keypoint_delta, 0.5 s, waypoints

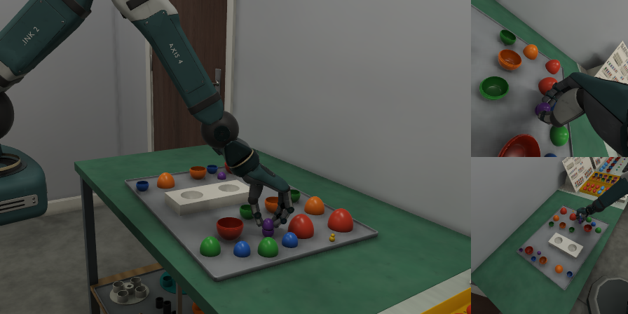R 85 396 867, 0 100 0, 99 0 15, 18, tips 15 29 124, 24 62 125, 7 63 125. Base. Camera 440, 1 28 96, 100 -3 0

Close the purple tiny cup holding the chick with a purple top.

R502508501514499501485499497t500505499i500497499m500497499
